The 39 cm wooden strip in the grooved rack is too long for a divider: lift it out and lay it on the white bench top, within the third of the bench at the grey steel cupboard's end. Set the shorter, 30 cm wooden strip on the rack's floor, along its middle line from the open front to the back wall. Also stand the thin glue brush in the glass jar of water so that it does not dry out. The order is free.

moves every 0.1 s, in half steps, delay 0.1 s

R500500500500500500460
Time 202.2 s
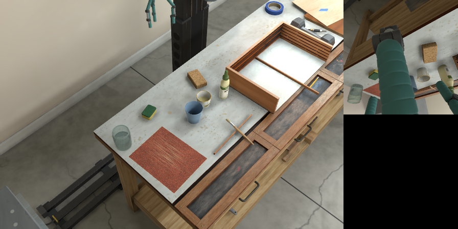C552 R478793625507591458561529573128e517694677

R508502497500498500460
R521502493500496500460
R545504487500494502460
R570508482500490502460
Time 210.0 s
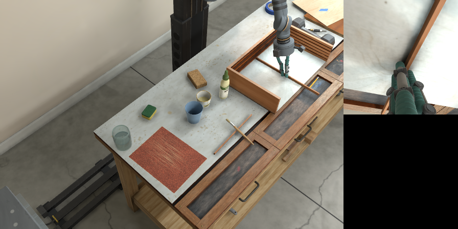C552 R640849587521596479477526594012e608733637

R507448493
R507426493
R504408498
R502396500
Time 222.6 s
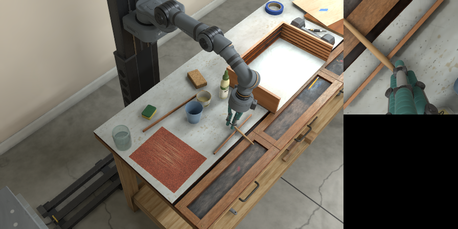C552 R561848505485599496430486430017e536757551

hold
hold
hold
hold
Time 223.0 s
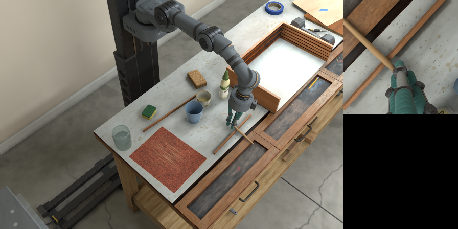C552 R561848505485599496430486430015e536757551

hold
R496494502498500496500
R491490507493500493500
R484490518489500489500
R479494527486500487500e472410515
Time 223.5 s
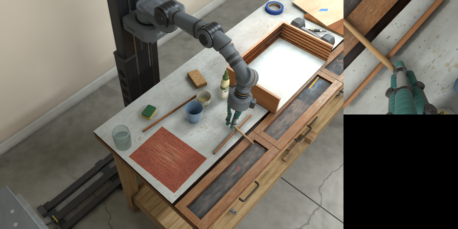C552 R559847506488599492429486431015e533744553

R475500529486500487500
R473510527488500487500
R478514521491500489500
R484516518493500491500
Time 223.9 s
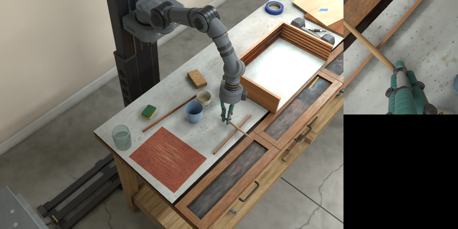C552 R554847512498598481428485432015e528731556

R489516513495500493500
R495516509495500495500
R498512504
R500506502500500500510
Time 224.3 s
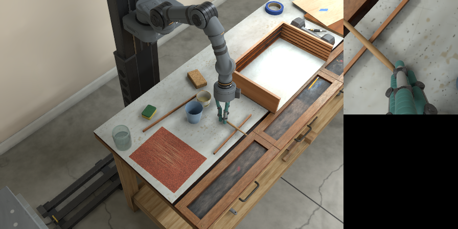C552 R552851514503597477427486433015e528730556

R500500500500500500508
hold
hold
hold
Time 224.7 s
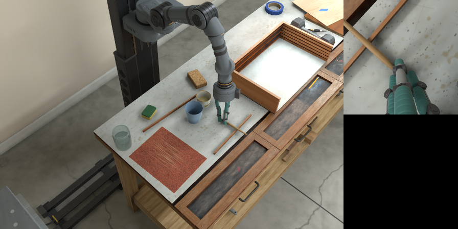C552 R552851514503597476427486433024e528730556

hold
R505490495
R513476488500500500506
R527462473
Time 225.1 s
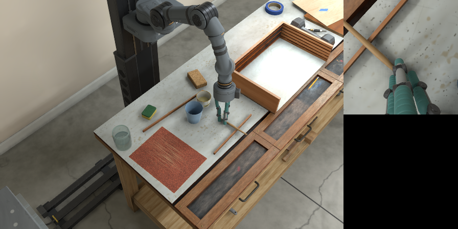C552 R553849513503597476427486433024e527729556

R542456459
R554466445502500500500
R561480434504500500500
R557494437
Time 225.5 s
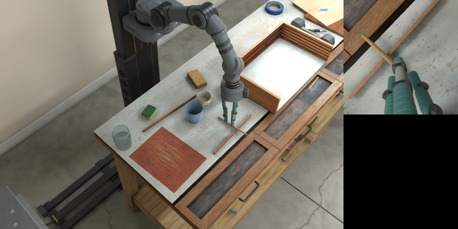C552 R563841503503598478427487433030e530736554

R546502444
R532508462
R520510478
R511504489498500498500
